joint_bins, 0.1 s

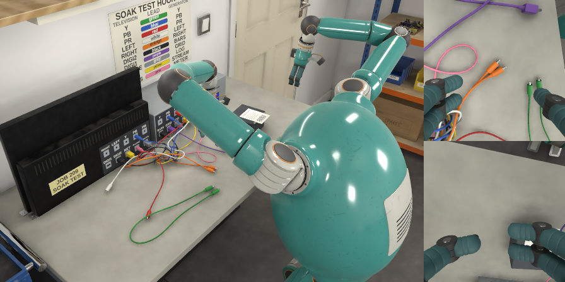R joints 104 118 -72 126 111 -88 -71, 345 -400 1052, 10 2 -99, -25 97 -1, 26, tips 0 -22 130, 12 21 131, -12 21 130. L joints 130 38 -102 90 125 -80 45, 431 22 977, -18 11 -98, -89 40 21, 80, tips 0 53 146, 12 -43 147, -12 -44 147. Torso joints 443. Base. Camera -318 931 1785, 52 -63 -57, -77 -64 1

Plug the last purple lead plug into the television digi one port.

130 129 130 128 129 126 128 53 128 128 128 128 128 128 128 128 128 135 131 126 136 137 136 160 125 128 125 128 128 131 128 128 131 128 126 128 128 128
